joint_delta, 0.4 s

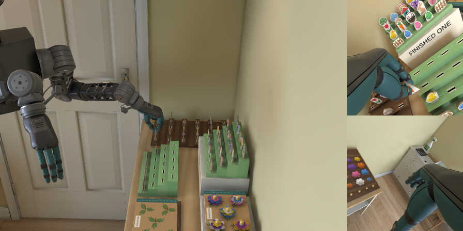R joints 99 6 -76 74 -120 91 -116, 611 69 463, 0 0 -100, 100 0 0, 96, tips 15 -12 123, 21 106 124, 4 106 125, -13 107 122. L joints -46 4 54 140 13 -70 30, 179 588 159, 0 15 -99, -51 -85 -12, 0, tips 15 -39 124, 25 -52 125, 6 -53 125, -10 -43 56. Torso joints 506. Base. Camera 1518 -62 1151, -74 41 -53, 48 88 1

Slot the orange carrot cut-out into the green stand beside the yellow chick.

R500501500501500500500500 L510586338451363494661500t501490496i498506498m500505497r500500500 B500500500
